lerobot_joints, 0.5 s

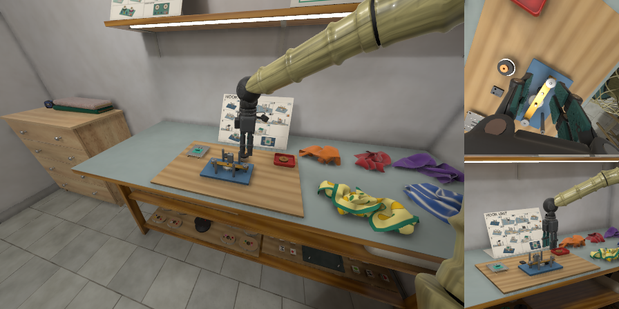R joints 152 21 30 105 -35 -63 137, 694 -139 137, 0 0 -100, -99 17 0, 44. Torso joints 395. Base. Head -7 32. Camera 138 -12 465, 84 -10 -54, -12 -99 0
{"j1.pos": 151.6, "j2.pos": 20.8, "j3.pos": 29.8, "j4.pos": 104.8, "j5.pos": -34.9, "j6.pos": -62.8, "j7.pos": 137.1, "grip.pos": 39, "t1.pos": 395.5, "forward.pos": 0.0, "left.pos": 0.0, "turn_left.pos": 0.0, "pan.pos": -7.0, "tilt.pos": 32.4}

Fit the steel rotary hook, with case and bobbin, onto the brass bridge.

{"j1.pos": 138.3, "j2.pos": 27.3, "j3.pos": 41.9, "j4.pos": 93.5, "j5.pos": -46.6, "j6.pos": -71.9, "j7.pos": 81.7, "grip.pos": 52, "t1.pos": 396.5, "forward.pos": -0.1, "left.pos": 0.0, "turn_left.pos": 0.0, "pan.pos": -7.0, "tilt.pos": 32.4}
